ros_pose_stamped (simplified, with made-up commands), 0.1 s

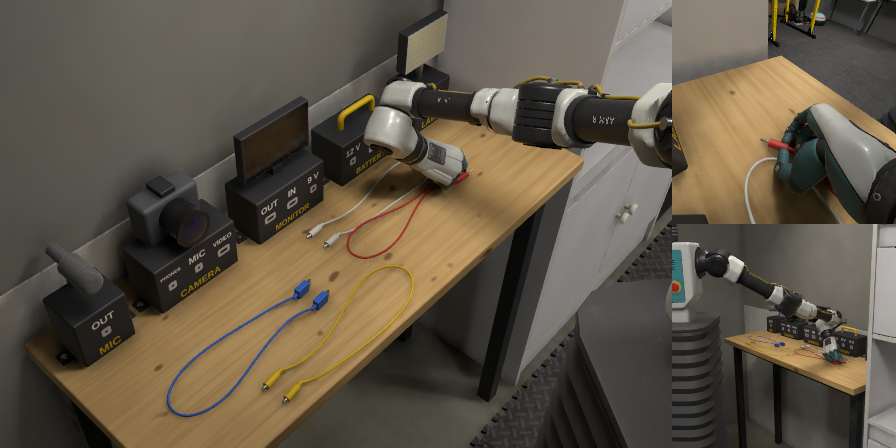R 158 -708 -3, -14 -46 -88, -96 29 0, 0, tips 17 35 105, 19 56 108, 6 43 64, -10 41 58, -21 41 52. Base. Camera 519 475 1018, -9 -72 -69, -99 12 1
pose: {position: {x: 0.1576, y: -0.7076, z: -0.0026}, orientation: {x: 0.576, y: -0.779, z: 0.149, w: 0.198}}
gripper: {position: 0.0000}
thumb: {thumb_x: 0.0171, thumb_y: 0.0352, thumb_z: 0.1054}
index: {index_x: 0.0189, index_y: 0.0560, index_z: 0.1082}
middle: {middle_x: 0.0062, middle_y: 0.0433, middle_z: 0.0644}
ring: {ring_x: -0.0098, ring_y: 0.0411, ring_z: 0.0580}
little: {little_x: -0.0215, little_y: 0.0405, little_z: 0.0525}
base: {forward: 0.0000, left: 0.0000, turn_left: 0.000}

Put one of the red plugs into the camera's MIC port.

pose: {position: {x: 0.1575, y: -0.7083, z: 0.0180}, orientation: {x: 0.576, y: -0.779, z: 0.150, w: 0.199}}
thumb: {thumb_x: 0.0193, thumb_y: 0.0492, thumb_z: 0.0989}
index: {index_x: 0.0215, index_y: 0.0410, index_z: 0.0989}
middle: {middle_x: 0.0062, middle_y: 0.0443, middle_z: 0.0624}
ring: {ring_x: -0.0098, ring_y: 0.0421, ring_z: 0.0560}
little: {little_x: -0.0215, little_y: 0.0415, little_z: 0.0505}
